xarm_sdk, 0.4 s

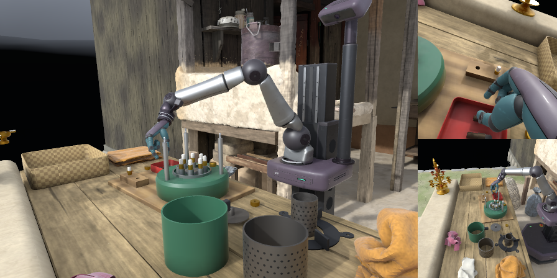R 582 -246 91, 1 37 -93, 99 -11 -3, 14, tips 15 27 125, 15 67 126, 6 44 71, -10 42 62, -21 39 58. Base. Camera 1136 675 347, -64 -74 -19, -75 66 -4
arm.set_servo_cartesian([582.1, -245.8, 91.0, -178.1, -21.5, 82.7])
arm.set_gripper_position(122)
arm.move_thumb(14.6, 26.9, 124.6)
arm.move_index(15.0, 67.2, 125.8)
arm.move_middle(6.2, 44.0, 71.2)
arm.move_ring(-10.1, 41.8, 61.9)
arm.move_little(-21.2, 39.1, 57.9)
base.move(0.0, 0.0, 0.0)

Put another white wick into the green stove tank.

arm.set_servo_cartesian([657.2, -257.0, 95.9, -178.1, -8.3, 70.7])
arm.set_gripper_position(120)
arm.move_thumb(14.7, 26.0, 124.7)
arm.move_index(14.4, 67.1, 125.7)
arm.move_middle(6.2, 44.0, 73.2)
arm.move_ring(-10.1, 41.8, 63.9)
arm.move_little(-21.3, 39.2, 59.1)
base.move(-0.1, 0.0, 0.0)
